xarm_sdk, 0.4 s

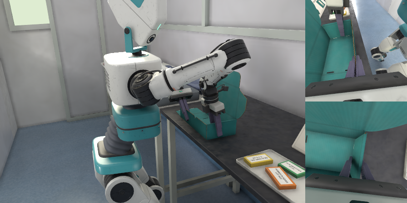R 413 -91 27, 21 1 -98, 5 -100 0, 31. L 343 94 37, 5 -69 -73, -100 -4 -3, 3. Base. Camera -151 -1085 575, 24 92 -32, 96 -27 -5
right.set_servo_cartesian([412.9, -91.4, 27.3, -179.7, -12.0, 2.7])
right.set_gripper_position(204)
left.set_servo_cartesian([342.8, 94.0, 37.1, -177.8, -43.5, -89.4])
left.set_gripper_position(17)
base.move(0.0, 0.0, 0.0)

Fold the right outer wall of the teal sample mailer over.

right.set_servo_cartesian([413.0, -99.6, 30.4, -179.7, -12.0, 2.7])
right.set_gripper_position(137)
left.set_servo_cartesian([342.5, 94.1, 37.1, -178.1, -43.9, -89.1])
left.set_gripper_position(3)
